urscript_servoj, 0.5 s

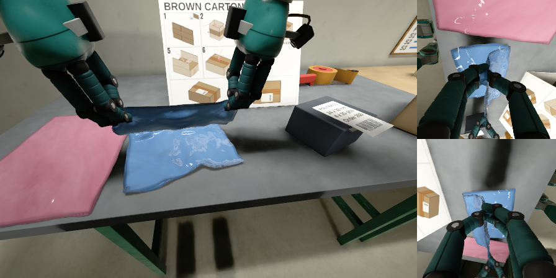R joints 86 54 -75 112 81 -73 -110, 443 -90 107, 13 15 -98, -98 -10 -14, 0, tips 0 -2 144, 12 -1 145, -12 3 146. L joints 82 58 -72 120 77 -77 -94, 418 111 110, 16 -12 -98, 98 10 15, 0, tips 0 1 144, 12 -4 148, -12 -3 147. Torso joints 474. Base. Head -7 40. Camera 192 -10 235, 76 -9 -65, -12 -99 0
servoj([1.4976, 0.9491, -1.3127, 1.9559, 1.4097, -1.2756, -1.9139]) # right
rq_move(255) # right
set_thumb([0.000, -0.002, 0.144]) # right
set_index([0.012, -0.001, 0.145]) # right
set_middle([-0.012, 0.003, 0.146]) # right
servoj([1.4380, 1.0073, -1.2558, 2.0936, 1.3385, -1.3483, -1.6340]) # left
rq_move(255) # left
set_thumb([0.000, 0.001, 0.144]) # left
set_index([0.012, -0.004, 0.148]) # left
set_middle([-0.012, -0.003, 0.147]) # left
set_torso([0.474])
set_base([0.000, 0.000, 0.0000])
set_head([-0.1236, 0.7048])

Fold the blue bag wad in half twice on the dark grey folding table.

servoj([1.3952, 0.9678, -1.3735, 2.1134, 1.1587, -1.2121, -1.7528]) # right
set_thumb([0.000, 0.021, 0.129]) # right
set_index([0.012, -0.018, 0.135]) # right
set_middle([-0.012, -0.017, 0.134]) # right
servoj([1.3468, 0.9765, -1.3351, 2.2143, 1.0860, -1.3312, -1.4747]) # left
set_thumb([0.000, -0.021, 0.129]) # left
set_index([0.012, 0.018, 0.135]) # left
set_middle([-0.012, 0.019, 0.134]) # left
set_head([-0.1217, 0.7032])
